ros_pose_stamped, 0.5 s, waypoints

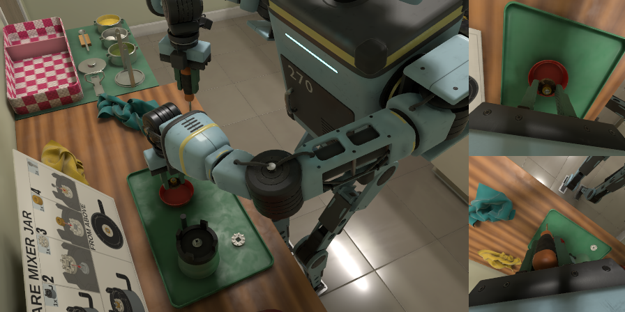R 340 -201 266, 0 0 -100, -64 77 0, 29. L 451 -93 70, 0 0 -100, -100 7 0, 33. Base. Camera 638 496 821, -36 -57 -73, -86 52 2
right_pose: {position: {x: 0.3402, y: -0.2014, z: 0.2664}, orientation: {x: -0.339, y: 0.941, z: -0.001, w: 0.001}}
right_gripper: {position: 0.0289}
left_pose: {position: {x: 0.4507, y: -0.0933, z: 0.0704}, orientation: {x: 0.682, y: -0.731, z: -0.002, w: 0.001}}
left_gripper: {position: 0.0329}
base: {forward: 0.0000, left: 0.0000, turn_left: 0.000}

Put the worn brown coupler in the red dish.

right_pose: {position: {x: 0.3402, y: -0.2014, z: 0.2665}, orientation: {x: -0.338, y: 0.941, z: -0.001, w: 0.001}}
right_gripper: {position: 0.0000}
left_pose: {position: {x: 0.4483, y: -0.0929, z: 0.0410}, orientation: {x: 0.682, y: -0.731, z: -0.003, w: 0.001}}
left_gripper: {position: 0.0000}
